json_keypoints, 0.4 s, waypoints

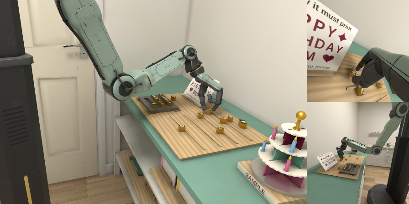R 642 -198 48, -10 -11 -99, 55 -83 3, 10, tips 20 35 149, 21 77 150, 8 53 90, -13 48 80. Base. Camera -246 -674 452, 68 63 -38, 70 -71 6
{"arm": {"points": [653.8, -184.9, 167.0, 633.7, -185.1, 47.8, 650.3, -210.2, 48.8], "thumb": [19.5, 35.5, 148.8], "index": [20.9, 76.8, 149.8], "middle": [8.1, 52.6, 89.8], "ring": [-13.3, 48.3, 79.9]}, "base": [0.0, 0.0, 0.000]}

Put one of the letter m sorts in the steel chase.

{"arm": {"points": [654.6, -184.2, 154.7, 636.9, -187.0, 35.4, 649.9, -206.6, 36.3], "thumb": [19.4, 39.4, 148.2], "index": [20.8, 73.3, 150.1], "middle": [8.1, 52.4, 90.0], "ring": [-13.3, 48.8, 79.6]}, "base": [0.1, 0.0, 0.000]}
